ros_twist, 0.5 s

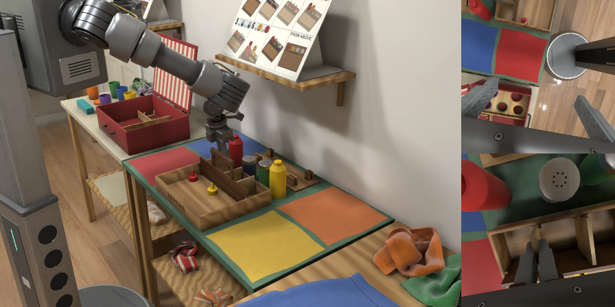R 483 -293 99, 14 -4 -99, -28 -96 0, 5. L 371 16 475, -5 -17 -98, -95 30 0, 110. Base. Camera -640 -1296 842, 68 59 -44, 64 -77 -3

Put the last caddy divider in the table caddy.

right_twist: {linear: {x: 0.000, y: 0.000, z: -0.025}, angular: {x: 0.00, y: 0.00, z: 0.00}}
right_gripper: {position: 0.000}
left_twist: {linear: {x: 0.000, y: 0.000, z: 0.000}, angular: {x: 0.00, y: 0.00, z: 0.00}}
left_gripper: {position: 0.110}
cmd_vel: {linear: {x: 0.000, y: 0.000}, angular: {z: 0.000}}
